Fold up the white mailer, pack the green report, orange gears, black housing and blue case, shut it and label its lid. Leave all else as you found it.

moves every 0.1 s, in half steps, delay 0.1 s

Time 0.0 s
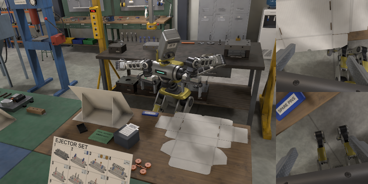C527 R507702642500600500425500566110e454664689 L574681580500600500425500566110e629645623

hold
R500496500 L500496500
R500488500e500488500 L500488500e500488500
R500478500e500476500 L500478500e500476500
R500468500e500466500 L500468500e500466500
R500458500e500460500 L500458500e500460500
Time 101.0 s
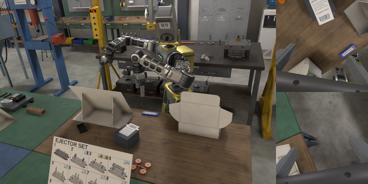C527 R418669697462588529560500580110e467628749 L483656555500600500480500598110e541631532

B518500466
L504500497 B511500479
R502498496
L505498498
hold
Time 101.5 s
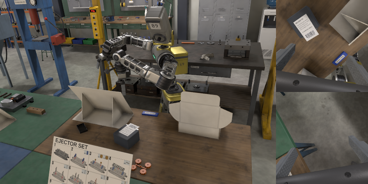C527 R414669708465588532567500574110e468627754 L467656561500600500489500599110e527631532

hold
hold
hold
hold
L503518477500478500500
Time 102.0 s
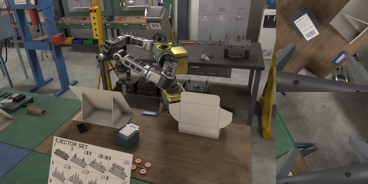C527 R415669708465588532567500574110e468627754 L468656561500600500489500599110e527631532

L505534453500456500500
L505540445500450500500
L504540446500450500500
L506540447500448500500
L506540447500448500500
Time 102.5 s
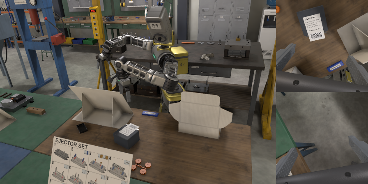C527 R415669708465588532567500574110e468627754 L469665548500600501450500587110e535635530

L504540446499450502500
L504540446497450501500
L506540447500450500500
L506540447500450500500
L504540446500448500500
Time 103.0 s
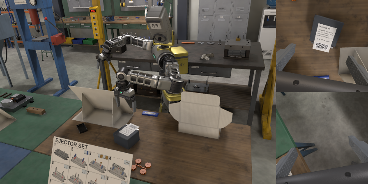C527 R415669708465588532567500574110e468627754 L471677534500600501415500553110e542638530

L504540446500448500500
L506540447500450500500
L506540447498450499500
L504538446497450501500
L504540446499450502500
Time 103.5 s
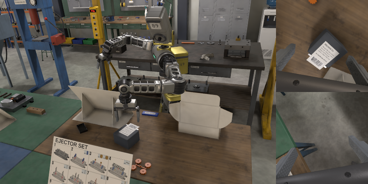C527 R415669708465588532567500574110e468627754 L472687520500600500401500511110e543639530

L506540447500450500500
L506540447500450500500
L504540448500450500500
L504540448500450500500
L506540447497450501500
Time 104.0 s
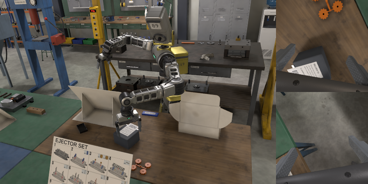C527 R415669708465588532567500574110e468627754 L474699504500600501409500459110e540640530

L506538447497450501500
L504536448500450500500
L504536451500454500500e468506502
L504534457498460499500e471502504
L504526466497466501500
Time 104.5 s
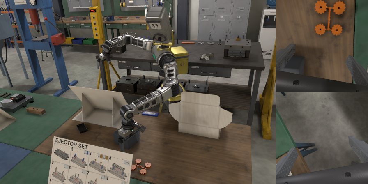C527 R415669708465588532567500574110e468627754 L476710490500600500437501422110e533642530

L501512480499480502500
L502504492
hold
hold
L512528495500502500497
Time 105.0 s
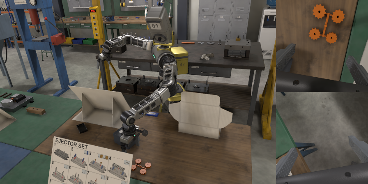C527 R415669708465588532567500574110e468628754 L476712486500600500447500415110e531643531

L521556488500502500496
L519566489
L513562493
L506552496
L503542499
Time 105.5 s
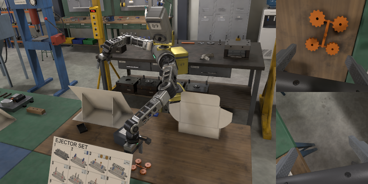C527 R415669708465588532567500574110e468628754 L480725484500600500447500415106e529647531

L501532498
L500524500
L500514500
hold
hold
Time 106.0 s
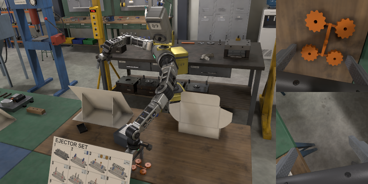C527 R415669708465588532567500574110e468628754 L480733484500600500447500415106e526651533

L500500500500500500468
hold
hold
hold
L500496500
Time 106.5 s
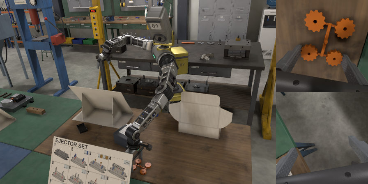C527 R415669708465588532567500574110e468628754 L480733484500600500447500415085e526651533

L500476500
L500452500
L500442500
L502446501
L502468501
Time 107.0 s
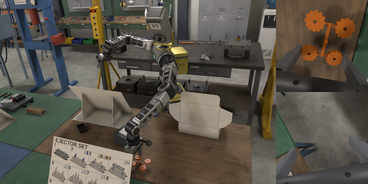C527 R415669708465588532567500574110e468628754 L480725484499600500446499416085e530647531

L500490500
hold
hold
L498484539
L499468578
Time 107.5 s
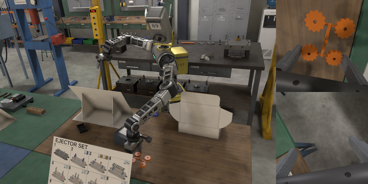C527 R415669708465588532567500574110e468628754 L480721485500600500447500415085e534644530

L502458595
L502458599
L502458599
L504458600
L503458602
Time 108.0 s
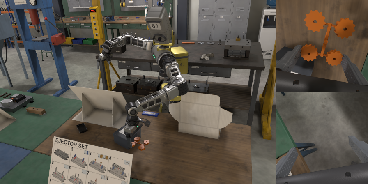C527 R415669708465588532567500574110e468628754 L480709511499600499446499416085e550640530

L501458601
L501458601
L501458601
L501458601501500498500
L501458601
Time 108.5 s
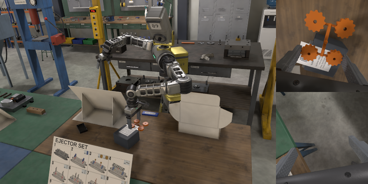C527 R415669708465588532567500574110e468628754 L480698539499600499447499415085e552639530

L501458601
L501460601
L501460601
Re502500501 L499458600e439492501
L499458600
